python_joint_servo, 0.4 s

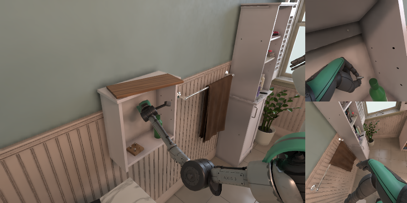R joints 88 142 -41 127 111 -78 105, 245 -481 431, 74 36 -57, 12 -90 -41, 96, tips 15 -12 123, 21 106 124, 4 106 125, -13 107 122, -28 104 102. L joints 58 12 -23 59 55 -45 -9, 733 80 174, 32 -47 -82, -85 25 -47, 1, tips 15 -35 124, 16 -58 125, 7 -44 65, -10 -42 57, -22 -41 52. Torso joints 325. Camera 46 685 704, 66 -60 -45, -68 -73 -2
right.servo_j([1.530, 2.478, -0.720, 2.224, 1.946, -1.364, 1.839])
right.gripper.move(0.096)
right.move_thumb(0.015, -0.012, 0.123)
right.move_index(0.021, 0.106, 0.124)
right.move_middle(0.004, 0.106, 0.125)
right.move_ring(-0.013, 0.107, 0.122)
right.move_little(-0.028, 0.104, 0.102)
left.servo_j([1.004, 0.213, -0.402, 1.030, 0.967, -0.790, -0.152])
left.gripper.move(0.001)
left.move_thumb(0.015, -0.035, 0.124)
left.move_index(0.016, -0.058, 0.125)
left.move_middle(0.007, -0.044, 0.065)
left.move_ring(-0.010, -0.042, 0.057)
left.move_little(-0.022, -0.041, 0.052)
torso.move(0.325)

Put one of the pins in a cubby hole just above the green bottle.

right.servo_j([1.529, 2.477, -0.717, 2.223, 1.947, -1.365, 1.840])
left.servo_j([0.989, 0.085, -0.322, 0.907, 1.086, -0.619, -0.060])
left.gripper.move(0.000)
left.move_thumb(0.017, -0.043, 0.122)
left.move_index(0.017, -0.051, 0.123)
left.move_middle(0.007, -0.044, 0.066)
left.move_ring(-0.010, -0.043, 0.057)
left.move_little(-0.021, -0.041, 0.052)
torso.move(0.324)
